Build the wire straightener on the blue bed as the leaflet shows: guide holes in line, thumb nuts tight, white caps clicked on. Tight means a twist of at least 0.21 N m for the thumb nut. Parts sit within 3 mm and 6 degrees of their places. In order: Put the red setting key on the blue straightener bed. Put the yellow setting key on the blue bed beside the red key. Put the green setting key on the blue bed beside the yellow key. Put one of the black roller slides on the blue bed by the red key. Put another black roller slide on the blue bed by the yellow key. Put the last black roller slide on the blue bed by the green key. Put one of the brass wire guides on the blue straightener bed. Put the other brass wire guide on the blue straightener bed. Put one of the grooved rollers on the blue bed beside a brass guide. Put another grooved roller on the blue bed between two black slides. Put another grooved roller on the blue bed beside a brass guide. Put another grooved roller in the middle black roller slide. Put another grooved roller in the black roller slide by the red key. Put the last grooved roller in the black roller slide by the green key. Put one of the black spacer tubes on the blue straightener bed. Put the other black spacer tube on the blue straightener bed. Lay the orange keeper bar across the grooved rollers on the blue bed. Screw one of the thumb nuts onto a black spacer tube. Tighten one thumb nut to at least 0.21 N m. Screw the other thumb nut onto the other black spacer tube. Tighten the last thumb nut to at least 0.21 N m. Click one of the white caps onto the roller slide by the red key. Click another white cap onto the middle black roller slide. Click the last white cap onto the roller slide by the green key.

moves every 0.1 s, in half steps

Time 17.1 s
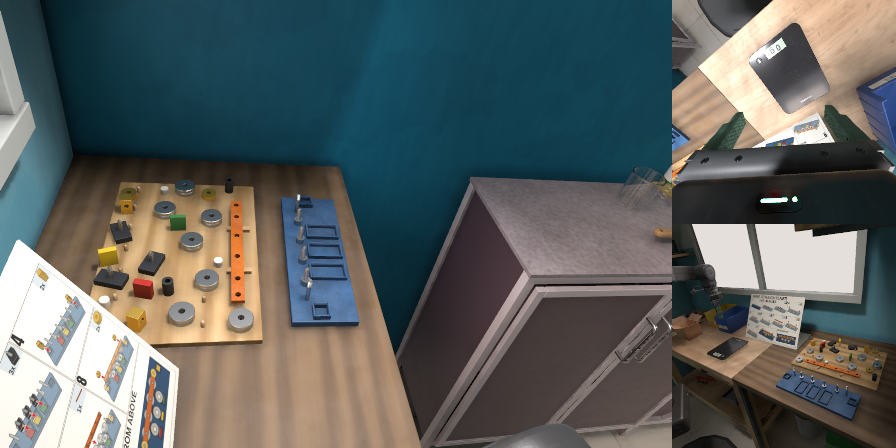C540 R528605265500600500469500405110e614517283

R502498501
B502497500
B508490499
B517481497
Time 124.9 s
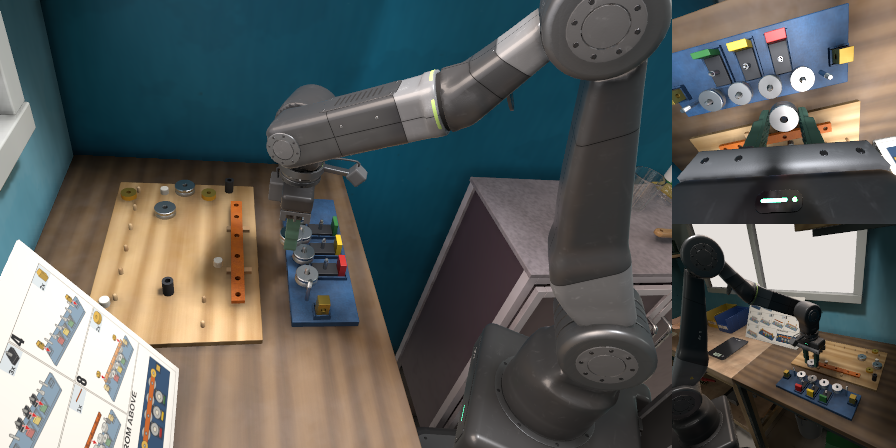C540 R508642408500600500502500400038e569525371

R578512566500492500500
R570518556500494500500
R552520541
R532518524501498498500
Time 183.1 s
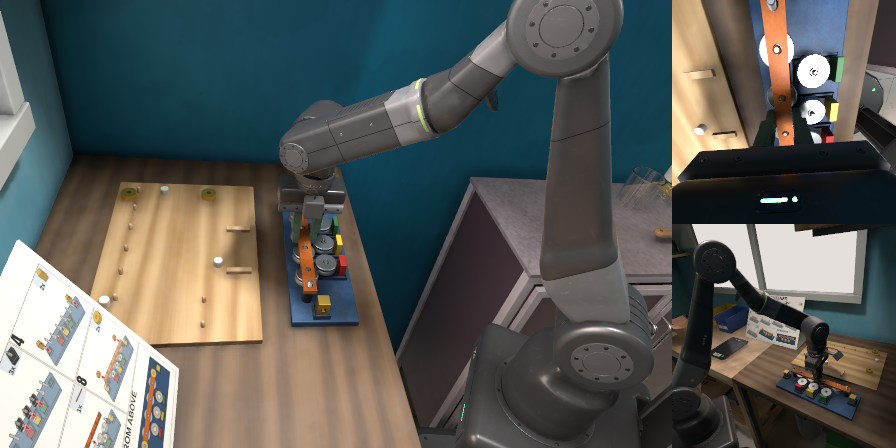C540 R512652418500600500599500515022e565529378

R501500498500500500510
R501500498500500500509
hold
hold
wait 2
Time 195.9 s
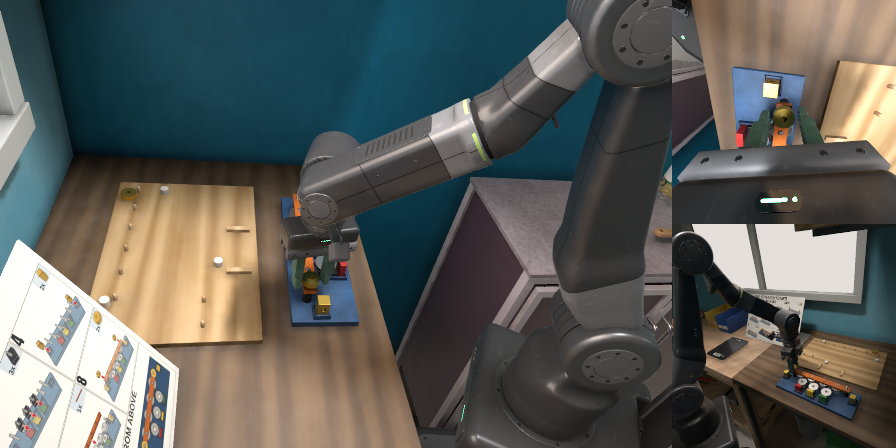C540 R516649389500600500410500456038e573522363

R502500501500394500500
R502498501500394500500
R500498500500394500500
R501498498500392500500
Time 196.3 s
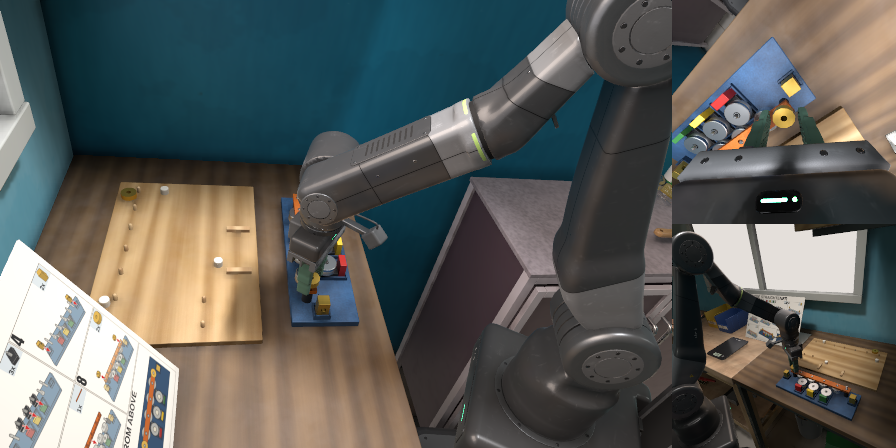C540 R516649389500600500458500409038e573522363

R503500500500392500500
R503498500500394500500
R503498500500394500500
R501498498499394502500
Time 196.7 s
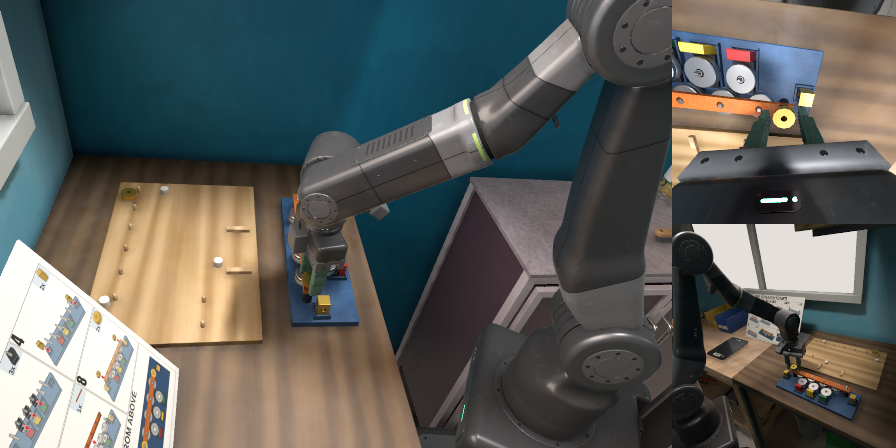C540 R516649389500600500544500410038e573522363

R500500500500394500500
R502500501500394500500
R503500500500392500500
R503498500500392500500
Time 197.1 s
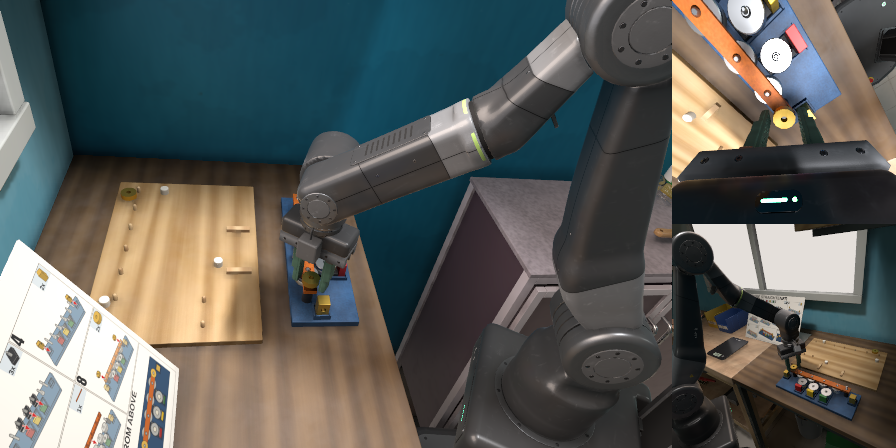C540 R516649389500600500595500468038e573522364

R501498498500394500500
R500498500499394502500
R502500501499394502500
R503498500500394500500
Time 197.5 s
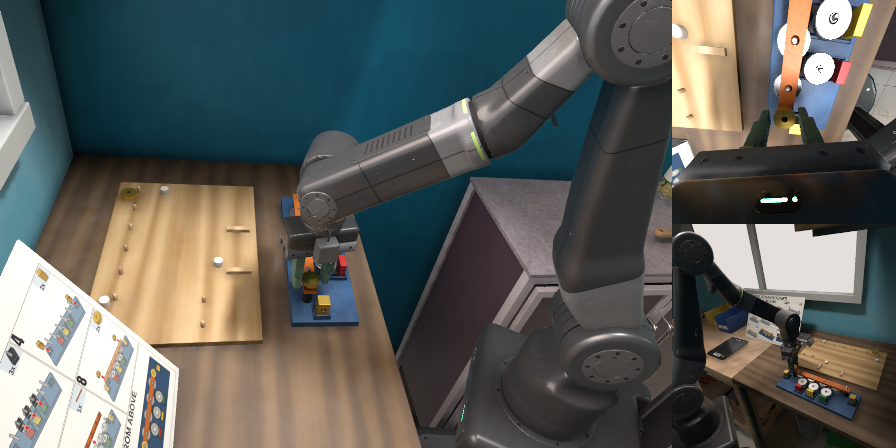C540 R516649389500600499590500544038e573522364

R503498500502400501500
R501498498502436501500
R503500500500476500500
hold
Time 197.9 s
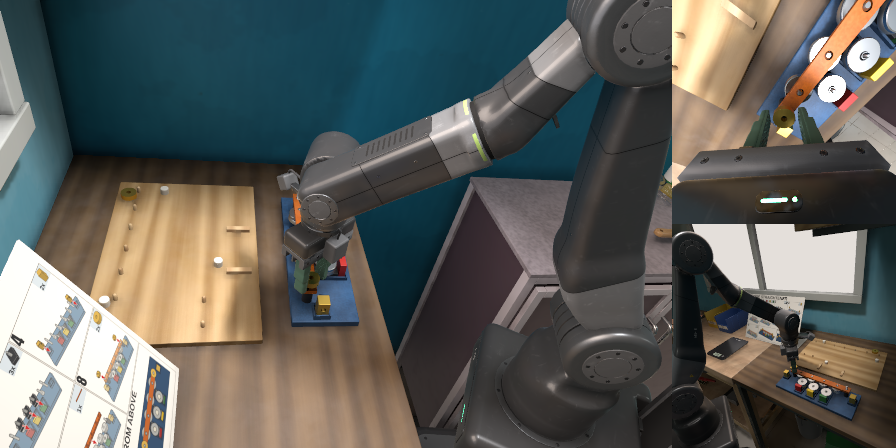C540 R516649389500600500567500575038e573522363

R502498501500502500462
R500498500
hold
hold
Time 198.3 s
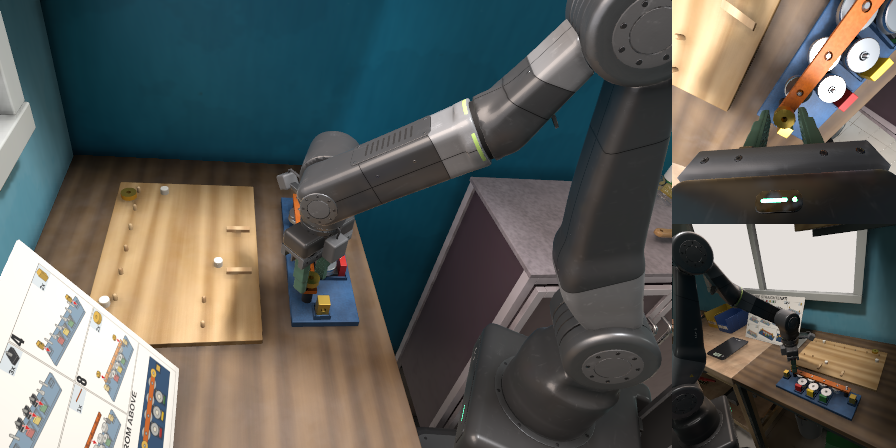C540 R516649389500600500567500574034e573522363

hold
hold
R503500500499506502500
R503500500499542502500
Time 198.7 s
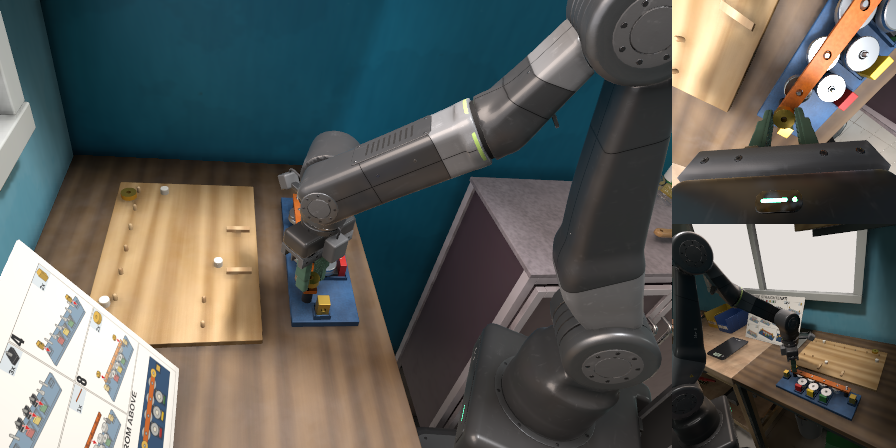C540 R516649389500600500571500571029e573522364

R503500500500582500500
R501500498500604500500
R501500498500606500500
R501500498500606500500
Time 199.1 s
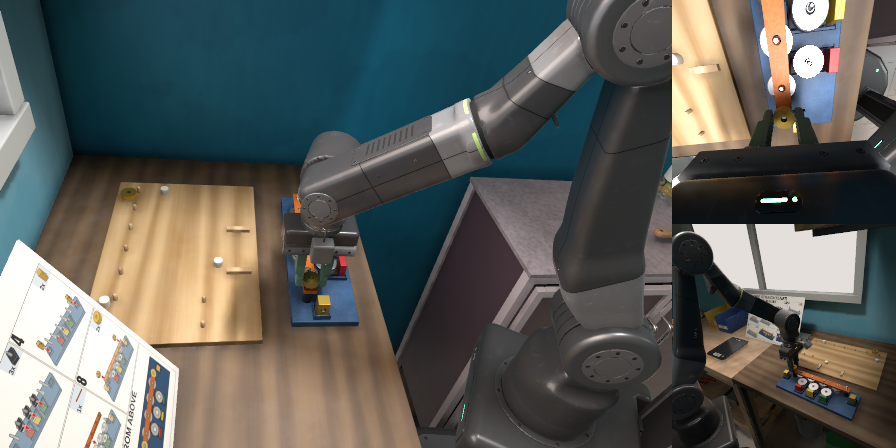C540 R516649389500600500600500504029e573522363

R501500498500606500500
R501500498500608500500
R501500498500608500500
R501500498500606500500
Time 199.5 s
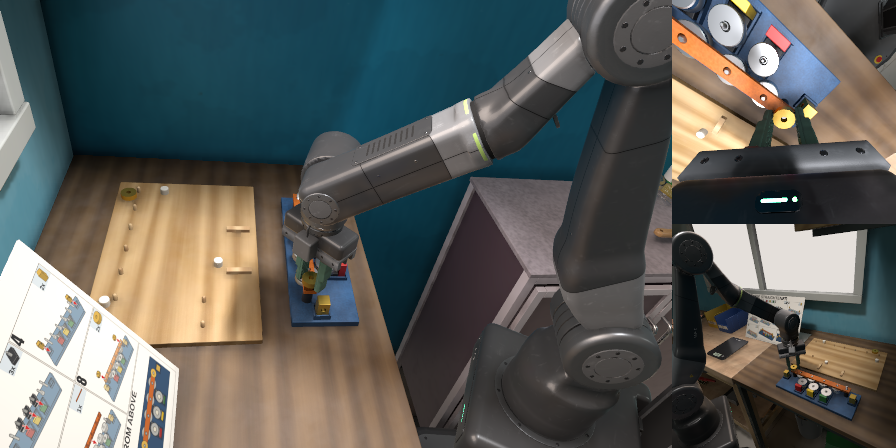C540 R516649389500600500580500440029e573522363

R500500500500606500500
R500500500500606500500
R500500500500606500500
R500500500500606500500
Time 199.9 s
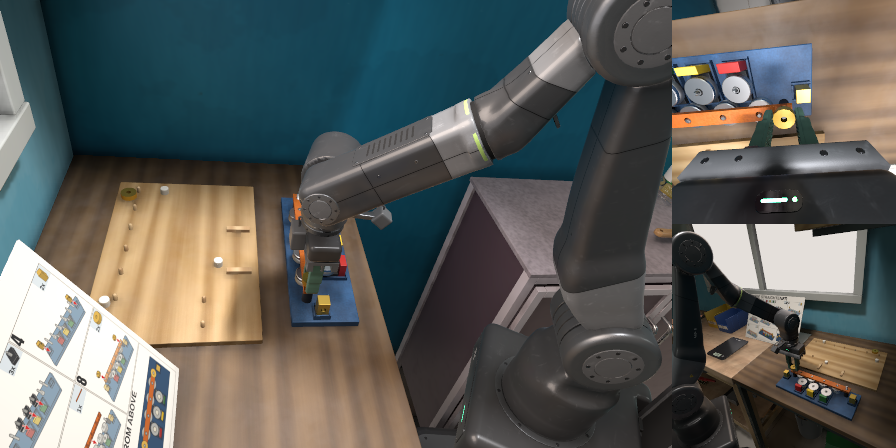C540 R516649389500600500505500400029e573522363

R500500500500608500500
R500500500500608500500
R500500500500606500500
R500500500500606500500
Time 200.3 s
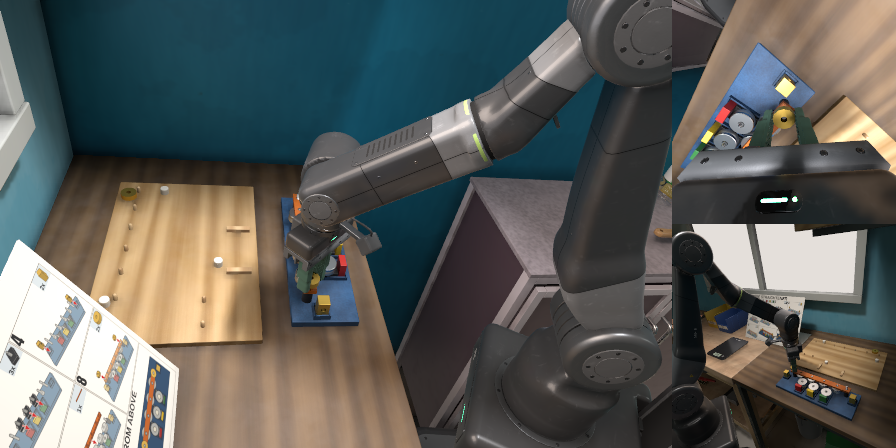C540 R516649389500600500433500426029e573522363

R500500500500606500500
R500500500500606500500
R500500500500606500500
R502500501500608500500
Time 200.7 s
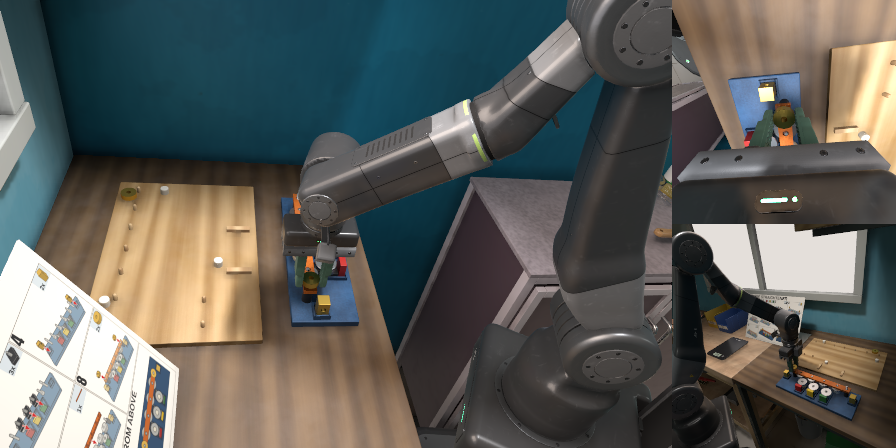C540 R516649389500600500400500495029e573522363

R502500501500608500500
R502500501500606500500
R502500501500606500500
R502500501500606500500
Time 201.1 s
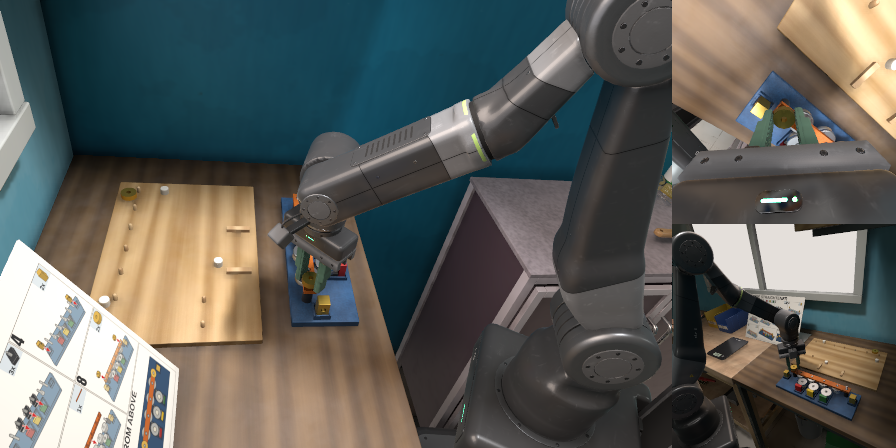C540 R516649389500600500426500567029e573522363

R502500501500606500500
R502500501500608500500
R502500501500600500500
R503500500500564500500
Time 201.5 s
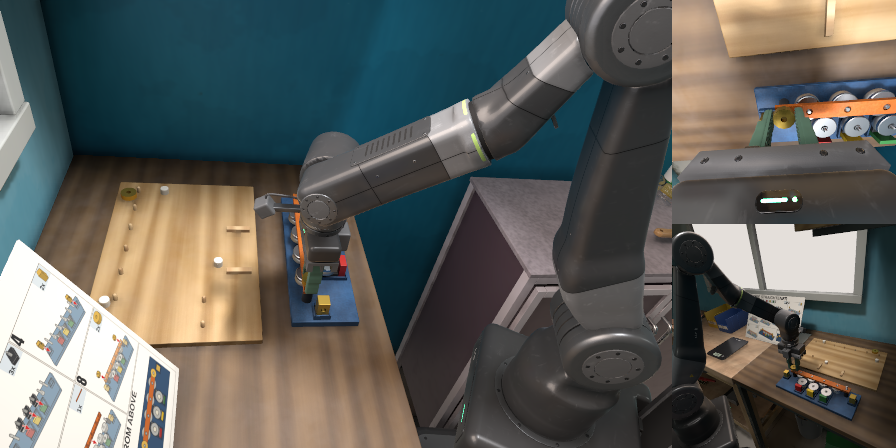C540 R516649389500600500490500599029e573522364

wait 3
R503500500500500500510
R503500500500500500509
hold
hold
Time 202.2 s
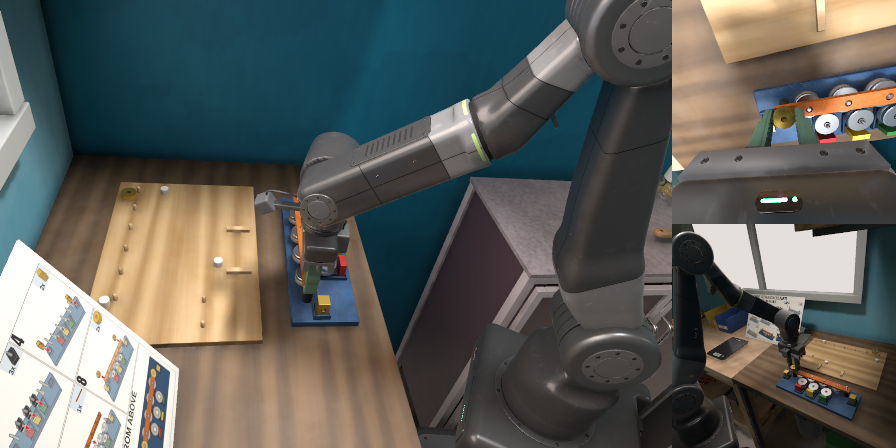C540 R516649389500600500494500600033e573522363

hold
hold
R500498500500476500500
R500498500500434500500
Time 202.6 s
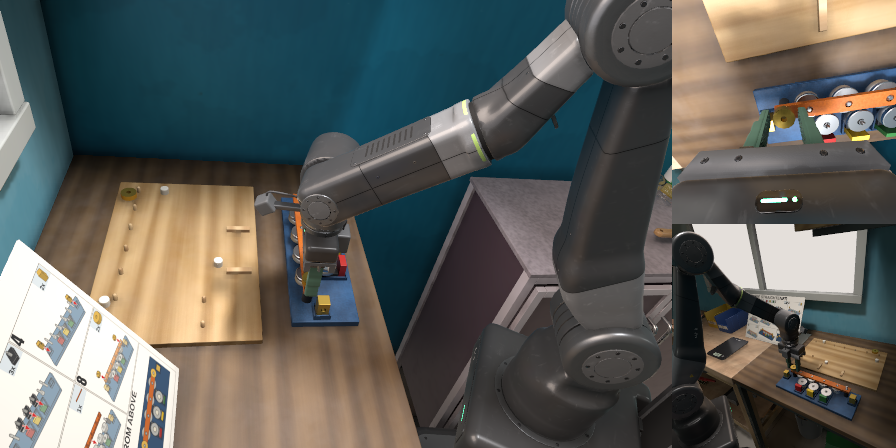C540 R516649389500600500488500599038e573522363

R502498501500404500500
R503498500499396502500
R503498500499394502500
R501500498500394500500
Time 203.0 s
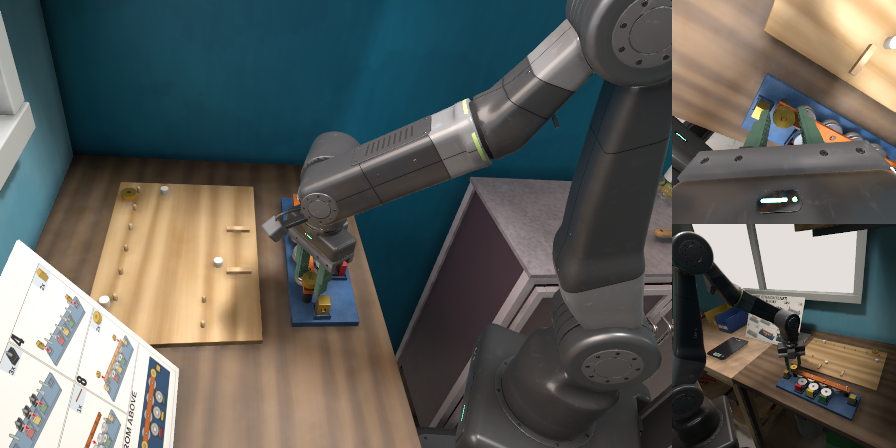C540 R516649389500600499424500566038e573522364

R500500500500394500500
R500498500500394500500
R503498500500392500500
R503498500500392500500
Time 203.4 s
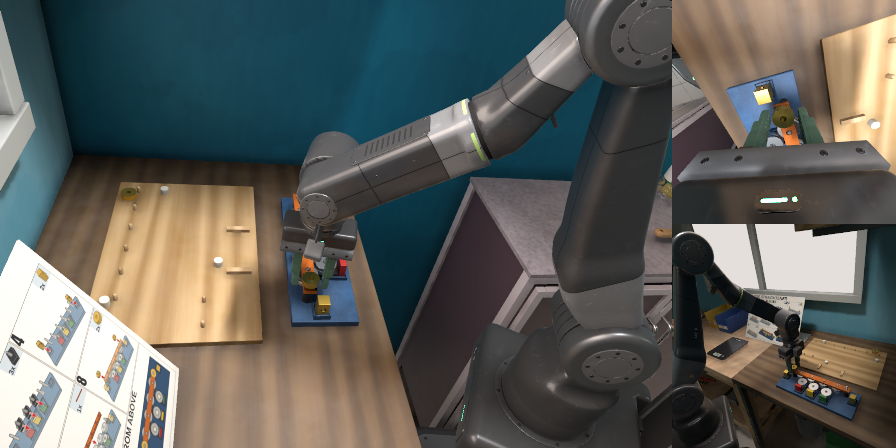C540 R516649389500600500400500493038e573522363

R503500500500394500500
R502500501500394500500
R501500498500394500500
R501498498499394502500
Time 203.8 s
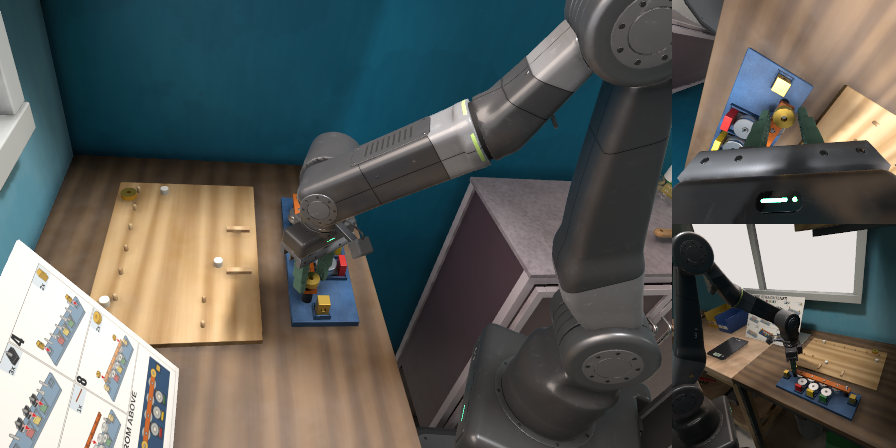C540 R516649389500600500427500431038e573522363

R503498500499394502500
R502498501500392500500
R500500500500392500500
R501500498500394500500
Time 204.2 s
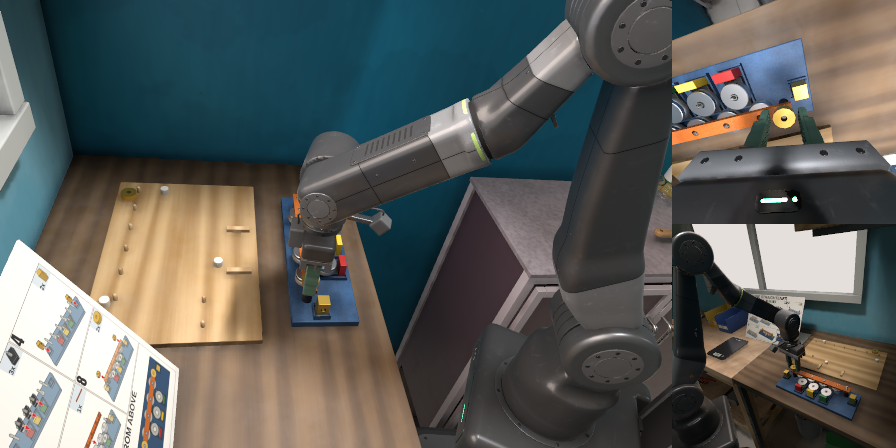C540 R516649389500600499507499400038e573522364

R503498500500394500500
R503498500502394501500
R502498501502394501500
R503500500500394500500
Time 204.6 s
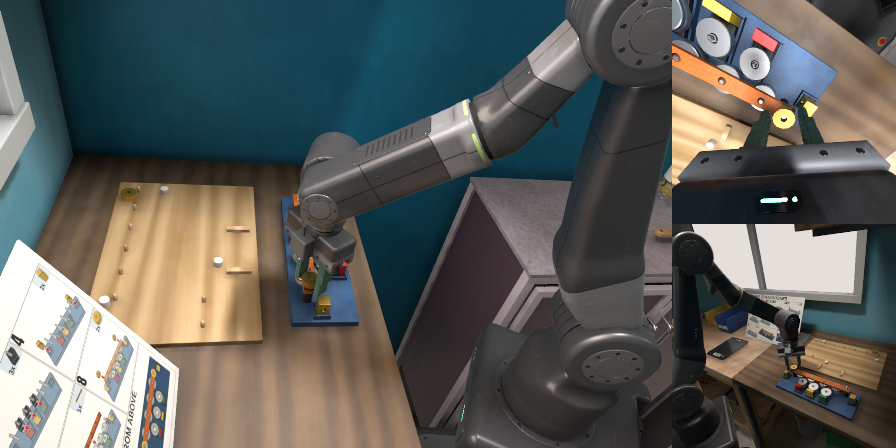C540 R516649389500600500575500434038e573522363

R501500498500394500500
R500498500500392500500
R500498500499392502500
R503498500499394502500
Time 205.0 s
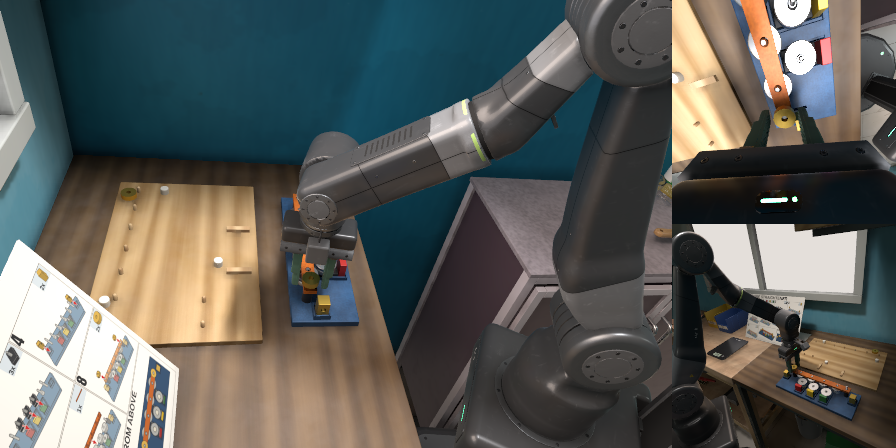C540 R516649389500600500600500507038e573522364

R503500500500394500500
R503498500500394500500
R500500500500416500500
R502498501500458500500
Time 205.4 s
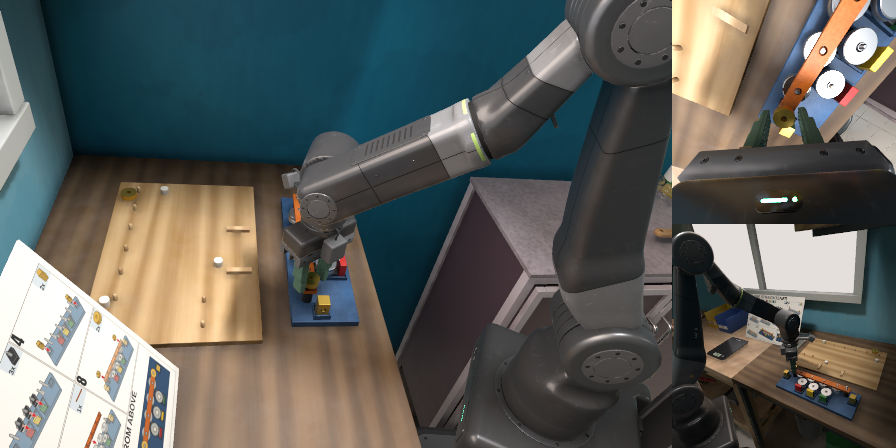C540 R516649389500600500574500567038e573522364

hold
hold
R501500498500502500462
hold
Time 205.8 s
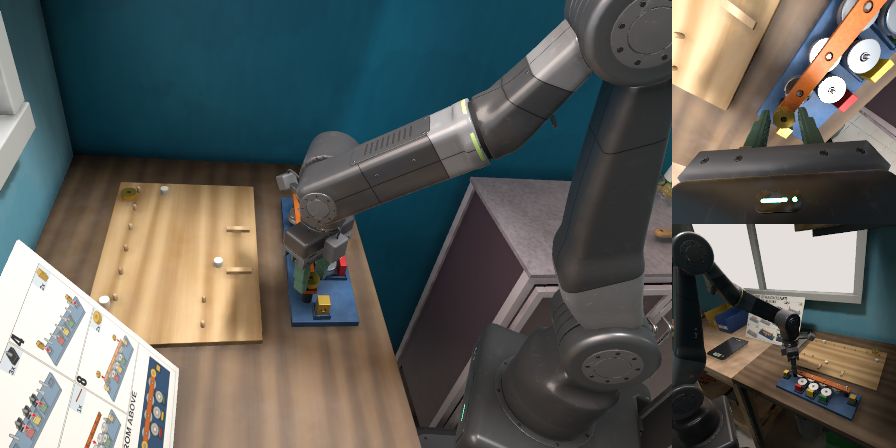C540 R516649389501600500567500575038e573522364

hold
hold
hold
hold
R503498500499522502500
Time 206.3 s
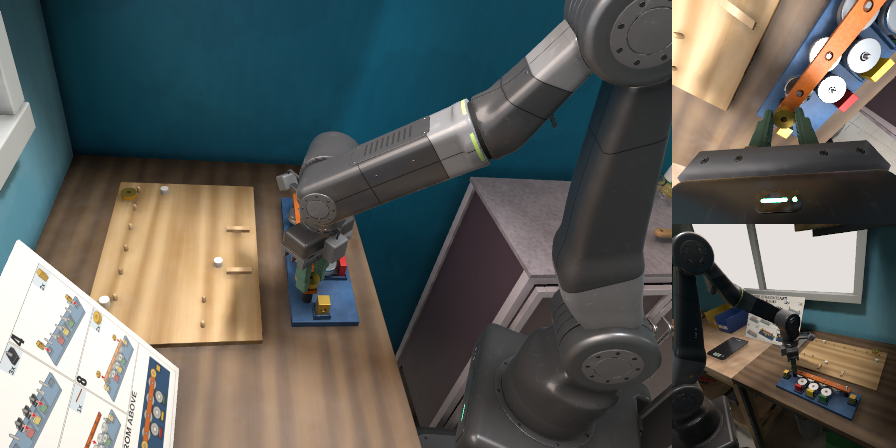C540 R516649389501600500567500574029e573522364

R503498500502564501500
R503500500500596500500
R501500498500606500500
R501500498500606500500
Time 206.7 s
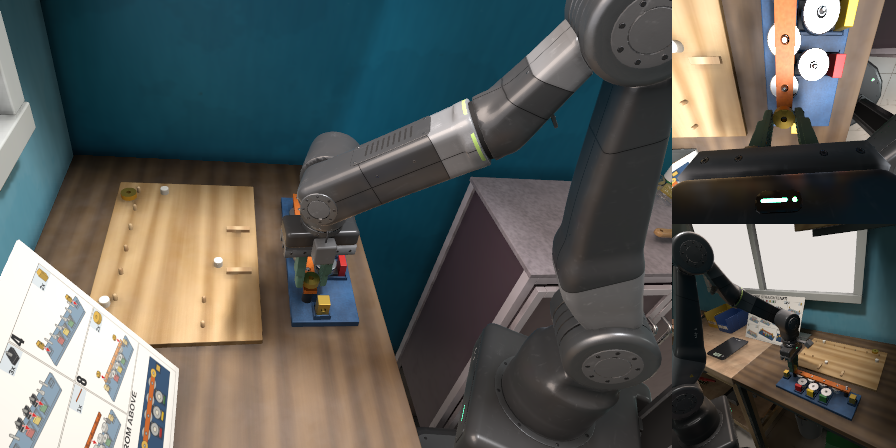C540 R516649389500600500597500524029e573522364

R501498498500606500500
R501498498500608500500
R501498498500608500500
R501498498500606500500
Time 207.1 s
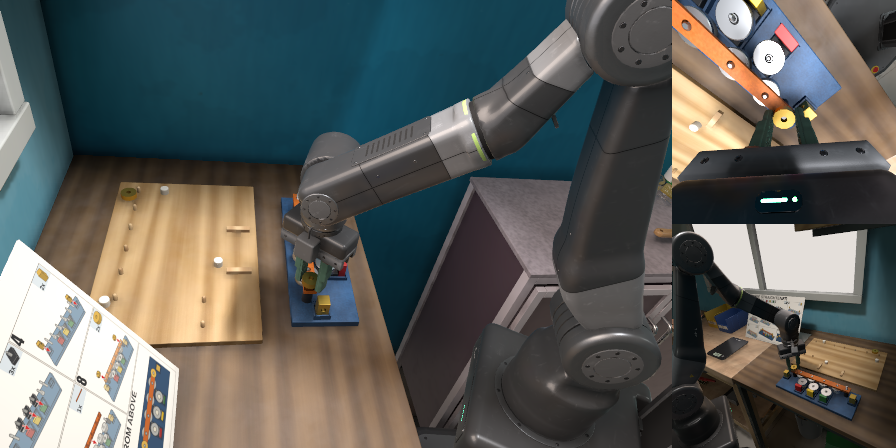C540 R516649389500600500580500440029e573522364

R501498498500606500500
R501500498500608500500
R500500500500608500500
R500498500500606500500
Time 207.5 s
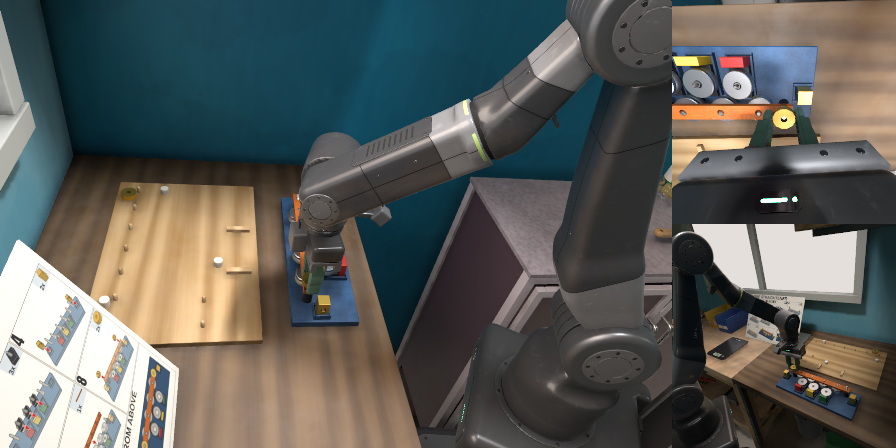C540 R516649389500600500514500401029e573522364

R500498500500606500500
R500498500500608500500
R500498500500608500500
R500498500498606499500
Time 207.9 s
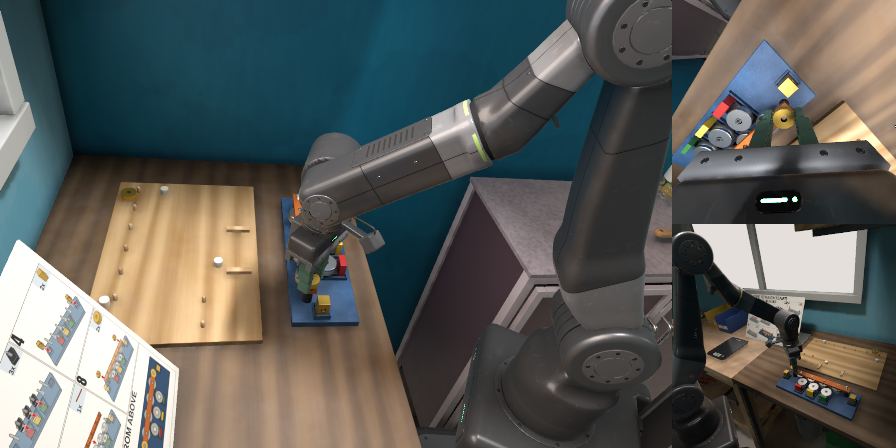C540 R516650389500600500440500420029e573522363

R500498500498606499500
R500498500500606500500
R500500500500608500500
R502500501500608500500
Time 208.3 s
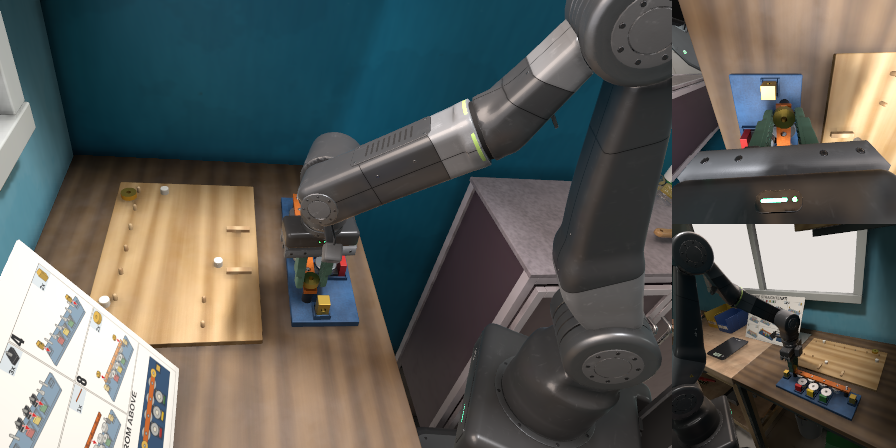C540 R516650389500600499401500486029e573522364

R502500501500606500500
R502500501501606498500
R502498501501606498500
R502498501500608500500
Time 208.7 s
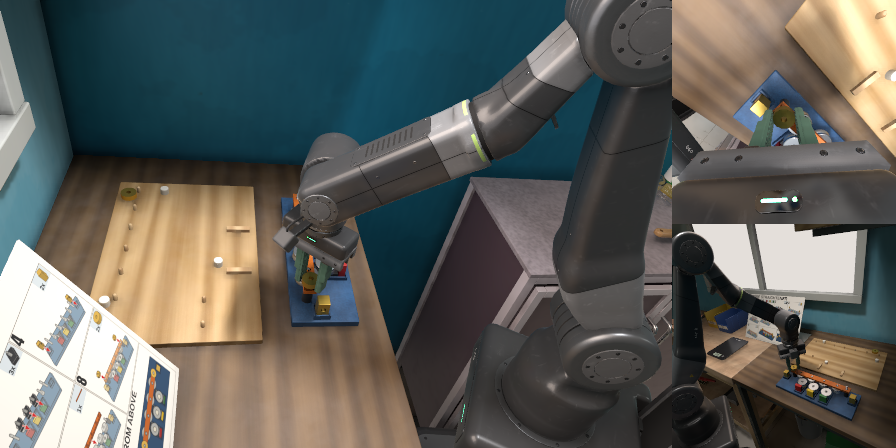C540 R516650389500600500414500552029e573522364

R502498501500608500500
R503498500500606500500
R503498500500606500500
R503498500500584500500
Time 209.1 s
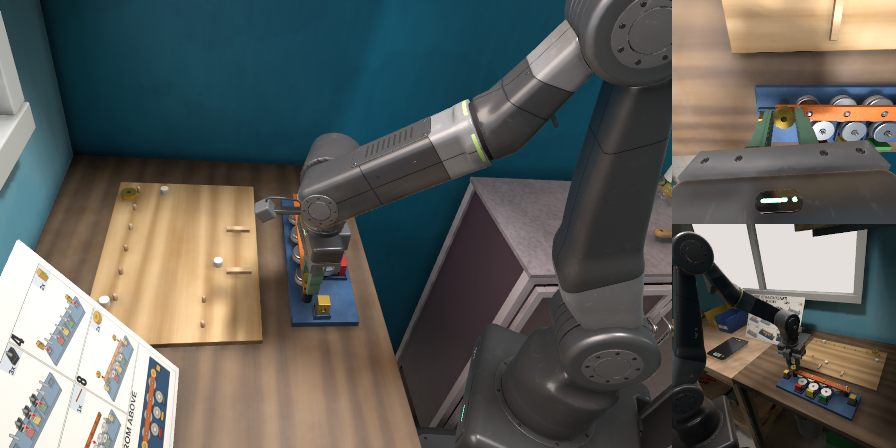C540 R516650389500600500484500599029e573522363

R503498500500542500500
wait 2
R503498500500500500510
R503498500500500500509
hold
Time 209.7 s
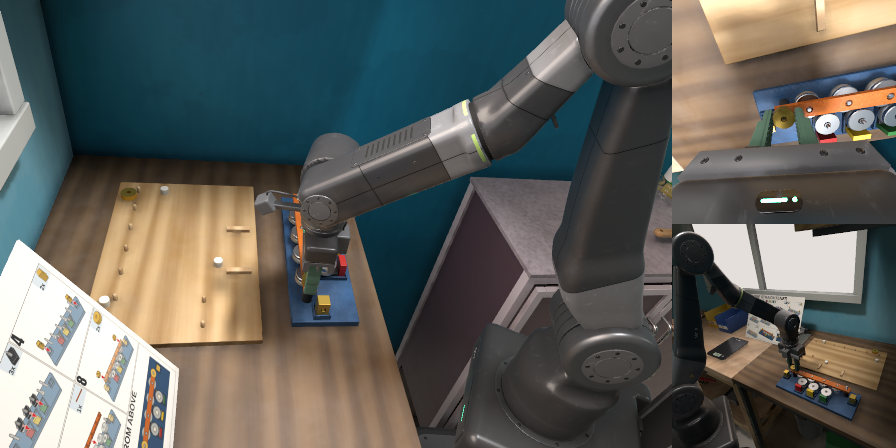C540 R516650389500600500495500600029e573522363

hold
R500500500500492500500
R500500500500456500500
R503500500500418500500
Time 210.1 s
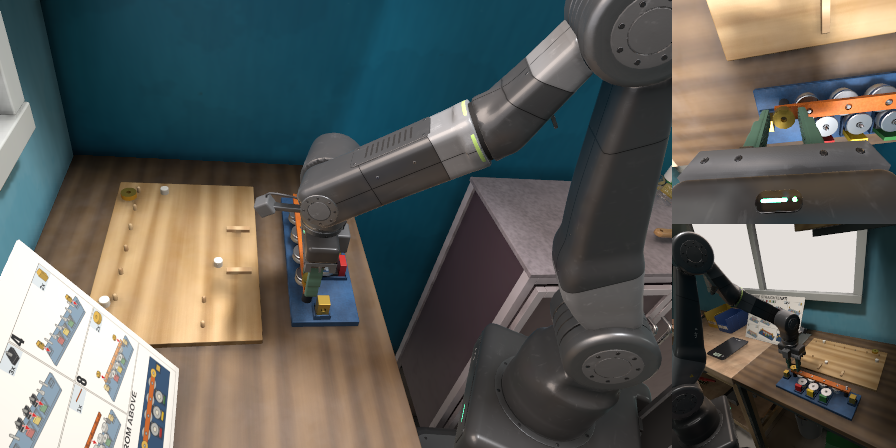C540 R516650389500600500482500598038e573522364

R503498500500398500500
R501498498500394500500
R500498500500392500500
R502498501500392500500
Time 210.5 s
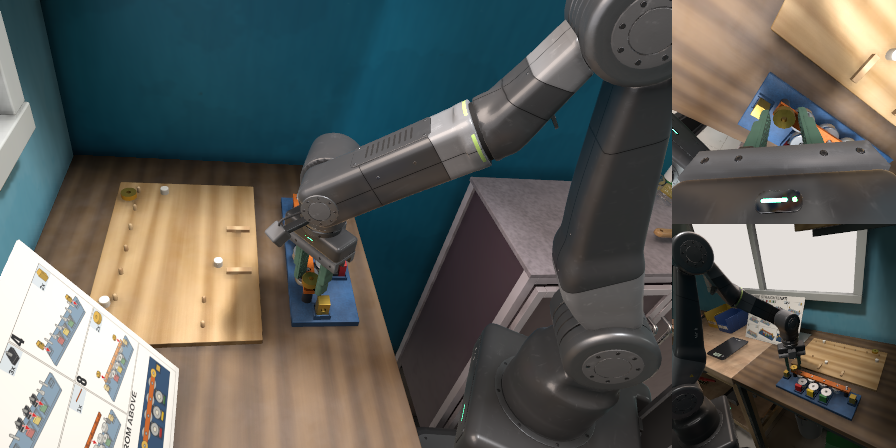C540 R516650389500600500419500558038e573522363

R503500500500394500500
R503500500500394500500
R501498498500394500500
R500498500500394500500
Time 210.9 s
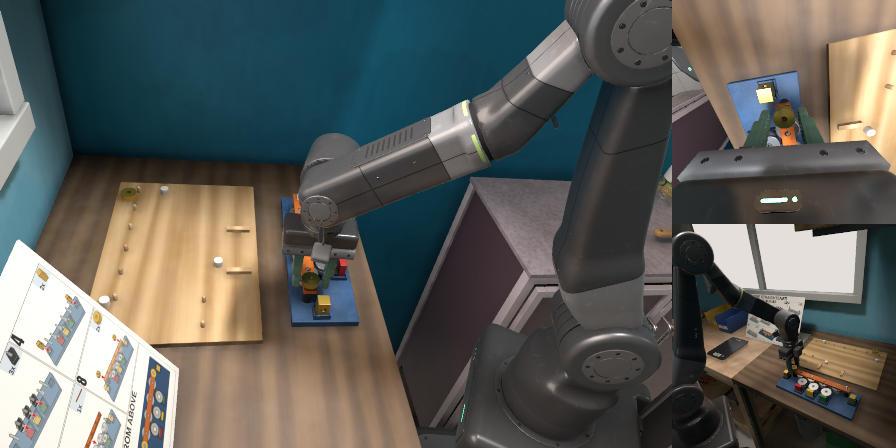C540 R516650389500600500401500484038e573522363

R500498500500394500500
R503500500500394500500
R503500500500394500500
R503498500500392500500
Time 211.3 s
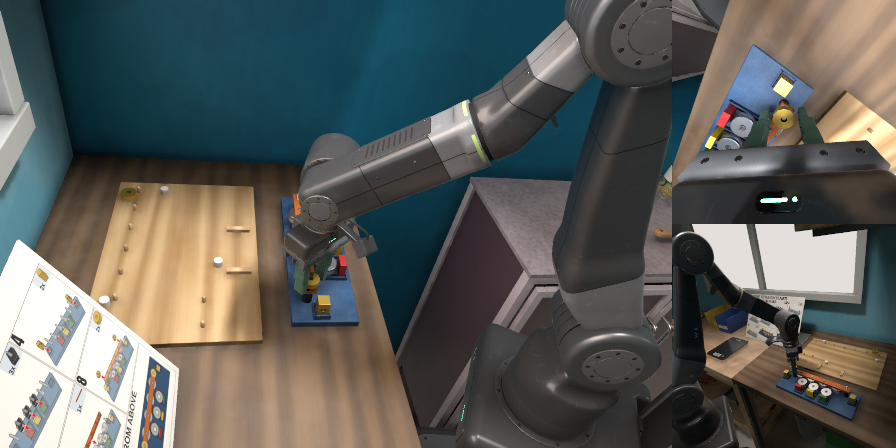C540 R516650389500600500442500419038e573522363

R500498500500392500500
R500498500500394500500
R503500500500394500500
R503500500500394500500
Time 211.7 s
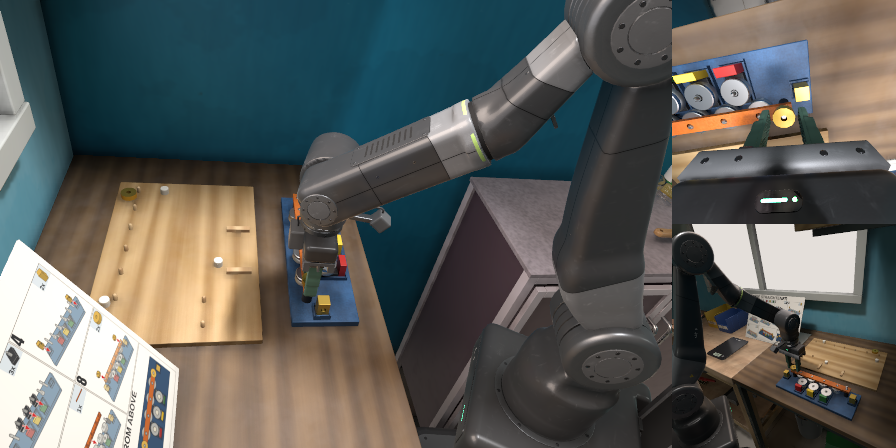C540 R516650389500600500516500401038e573522364

R503498500500394500500
R500498500500394500500
R500500500500392500500
R503500500500392500500
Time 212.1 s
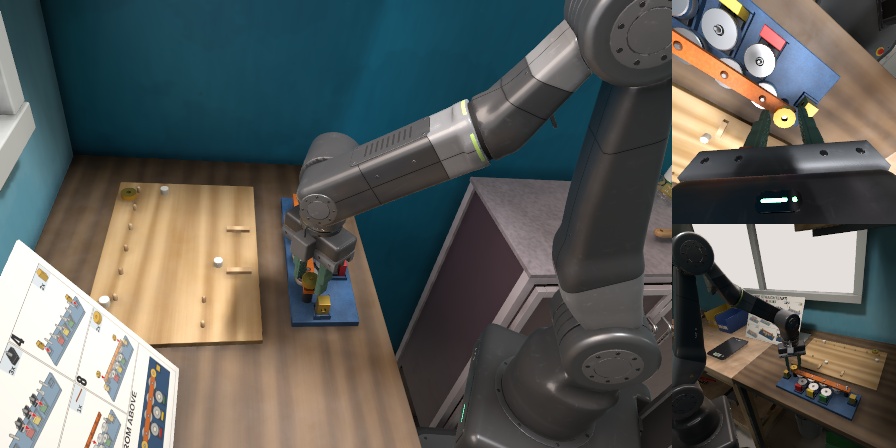C540 R516650389500600500581500442038e573523364

R503498500500394500500
R503498500499394502500
R501500498499394502500
R503500500500394500500
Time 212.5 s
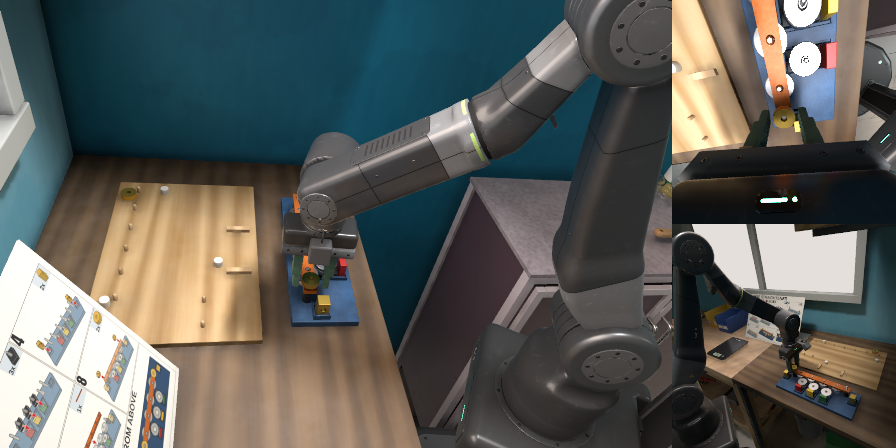C540 R516650389500600499599500516038e573522364

R502498501502394501500
R500498500502400501500
R501498498500436500500
hold
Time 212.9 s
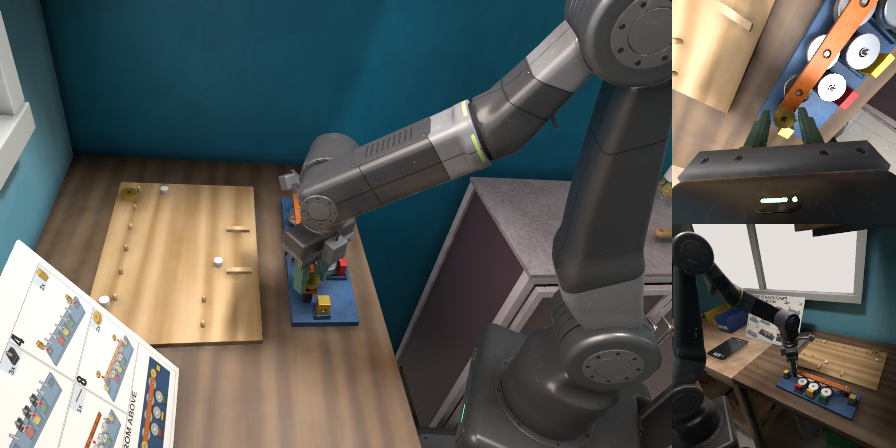C540 R516650389500600500568500573038e573522363

hold
R502500501500500500462
hold
hold
hold
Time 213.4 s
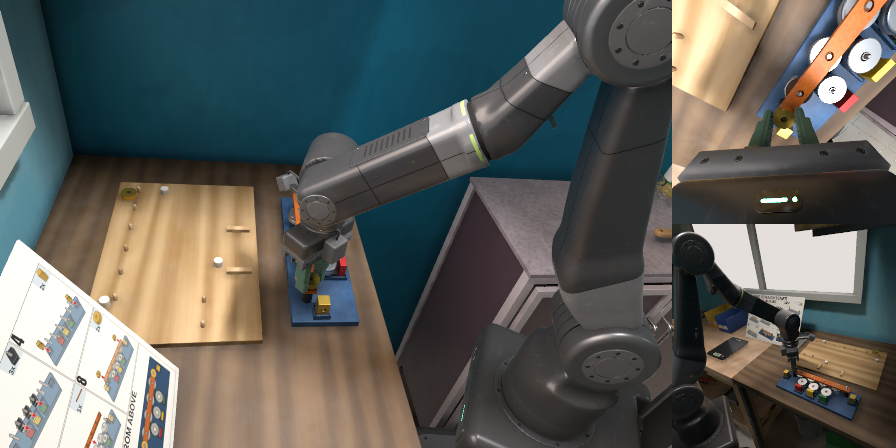C540 R516650389501600500567500574029e572523364

hold
hold
R503498500499508502500
R503498500499544502500
